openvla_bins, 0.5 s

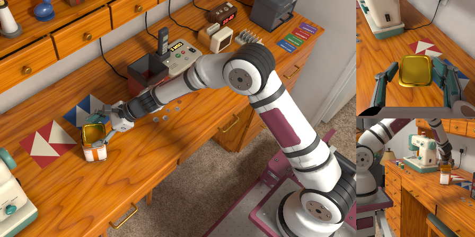R -274 44 1190, -80 42 43, -21 -87 45, 81. Camera 1915, 7 -58 -81

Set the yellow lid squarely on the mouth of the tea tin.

117 128 137 113 145 114 151
